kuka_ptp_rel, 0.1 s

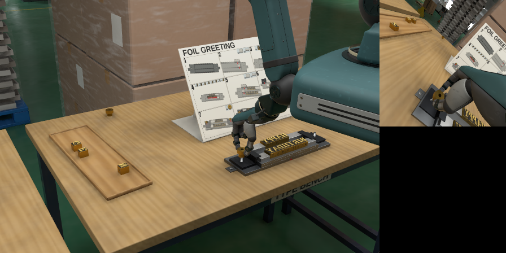R joints 13 65 138 -61 3, 387 -58 907, 1 3 -100, 96 -27 0, 12, tips 15 27 124, 15 64 126, 6 44 64. Torso joints 864. Base. Camera -173 787 1450, 60 -67 -43, -74 -67 1

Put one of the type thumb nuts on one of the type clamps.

PTP_REL {A1 0.01, A2 0.29, A3 -0.20, A4 -0.09, A5 -0.01}
GRIP(0.0)
